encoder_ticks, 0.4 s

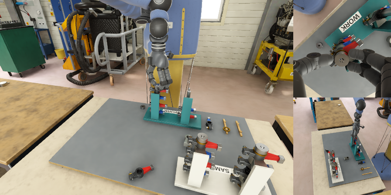R joints 114 36 -116 117 -71 12 139, 678 -160 191, 0 0 -100, 87 49 0, 28, tips 0 -29 159, 15 22 161, -15 22 161. Torso joints 690. Base. Camera 1342 -215 525, -86 0 -51, 1 100 -1
3347,2453,730,3377,1236,2189,3631,28,0,-29,159,15,22,161,-15,22,161,690,0,0,2048

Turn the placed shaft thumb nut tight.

3375,2440,692,3381,1269,2198,3122,28,0,-26,159,15,23,161,-15,24,161,690,0,0,2048
